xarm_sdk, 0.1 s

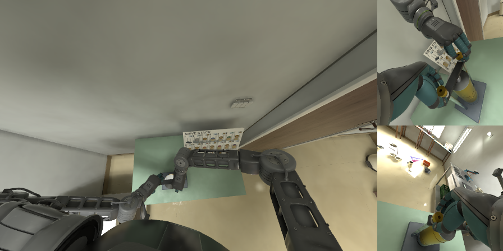R 167 45 1065, -3 1 -100, -100 2 3, 33, tips 15 23 125, 24 70 126, 6 71 125, -10 40 66. L 126 169 1066, 1 0 -100, -95 31 -1, 33, tips 15 -23 124, 24 -71 125, 6 -71 126, -10 -40 66. Base. Head 14 69. Camera 214 14 1847, 35 9 -93, 25 -97 0
right.set_servo_cartesian([167.3, 44.8, 1065.2, 178.4, 0.8, -91.2])
right.set_gripper_position(289)
right.move_thumb(15.0, 23.0, 124.5)
right.move_index(23.7, 70.4, 125.6)
right.move_middle(6.1, 70.9, 125.3)
right.move_ring(-9.7, 40.2, 66.1)
left.set_servo_cartesian([125.7, 169.2, 1065.7, -179.5, -0.1, -108.3])
left.set_gripper_position(291)
left.move_thumb(14.8, -22.9, 124.2)
left.move_index(23.6, -70.8, 124.9)
left.move_middle(5.9, -70.7, 125.5)
left.move_ring(-9.9, -39.9, 65.7)
base.move(0.0, 0.0, 0.0)
head.move(14.2, 68.8)

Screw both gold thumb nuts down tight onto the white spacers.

right.set_servo_cartesian([167.1, 45.6, 1064.2, 178.4, 1.3, -69.2])
right.set_gripper_position(221)
right.move_thumb(15.0, 24.0, 124.5)
right.move_index(23.7, 64.4, 125.7)
right.move_middle(6.1, 66.7, 125.3)
right.move_ring(-9.7, 40.2, 66.2)
left.set_servo_cartesian([126.0, 168.2, 1065.7, -179.5, -0.1, -86.3])
left.set_gripper_position(217)
left.move_thumb(14.8, -27.3, 124.2)
left.move_index(23.6, -67.4, 124.9)
left.move_middle(6.0, -65.7, 124.7)
left.move_ring(-9.5, -40.1, 65.0)
base.move(-0.1, 0.2, 0.0)
